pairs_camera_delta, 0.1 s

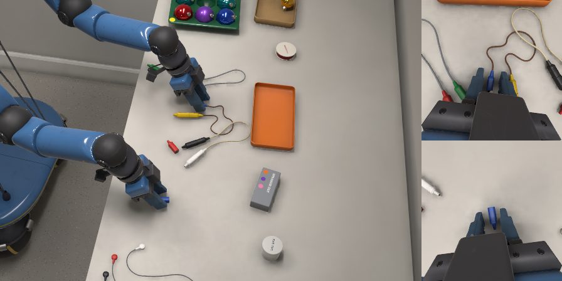R -124 138 1624, 43 52 74, 6 80 -60, 32. L -25 -105 1820, 42 65 63, -28 75 -59, 31. Camera 1398, 7 -61 -79

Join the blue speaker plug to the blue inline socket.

R: position x=+0 y=+0 z=+0 grip=-32 | L: position x=+0 y=+0 z=+0 grip=-31
